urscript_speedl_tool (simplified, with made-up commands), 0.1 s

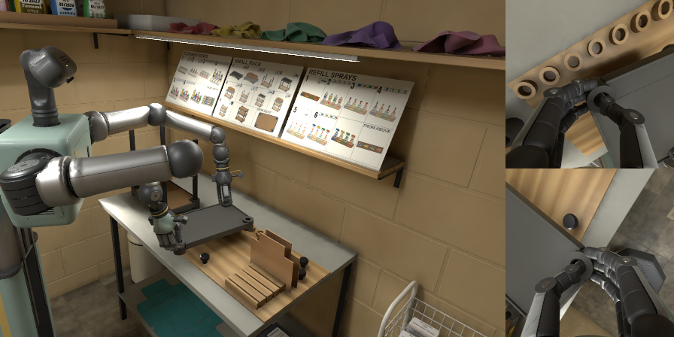R -232 723 1038, 31 94 16, -20 23 -95, 6, tips 0 -12 144, 23 1 144, 0 12 146, -23 6 146. L -80 727 1394, 14 97 -21, 20 -24 -95, 7, tips 0 13 144, 23 1 142, 0 -12 146, -23 -6 146. Base. Camera 1619, 2 37 93, 100 -6 0

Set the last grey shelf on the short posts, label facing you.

right: speedl(in_tool([0.123, 0.009, -0.114, 0.01, -0.11, -0.24]), a=5)
right: rq_move(255)
right: set_thumb([0.000, 0.000, 0.000])
right: set_index([0.000, 0.000, 0.000])
right: set_middle([0.000, 0.000, 0.000])
right: set_ring([0.000, 0.000, 0.000])
left: speedl(in_tool([0.009, 0.059, -0.120, 0.00, 0.04, -0.17]), a=5)
left: rq_move(255)
left: set_thumb([0.000, 0.000, 0.000])
left: set_index([0.000, 0.000, 0.000])
left: set_middle([0.000, 0.000, 0.000])
left: set_ring([0.000, 0.000, 0.000])
set_base([0.000, 0.000, 0.00])
